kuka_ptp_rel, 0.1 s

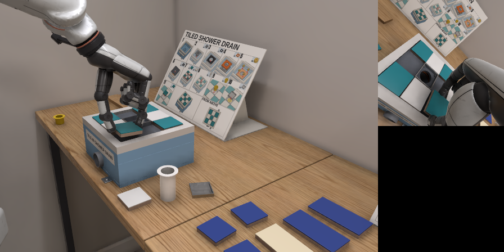R joints 47 -13 128 -33 42 9, 338 -360 140, -20 -2 -98, 55 -83 -9, 33, tips 21 29 176, 21 102 178, 9 64 89, -14 60 80, -31 60 72. Torso joints 458. Base. Camera -471 -483 492, 91 -4 -41, -3 -100 1

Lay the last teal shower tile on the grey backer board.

PTP_REL {A1 -0.01, A2 0.08, A3 0.11, A4 -0.05, A5 -0.20, A6 0.19}
GRIP(18.3)
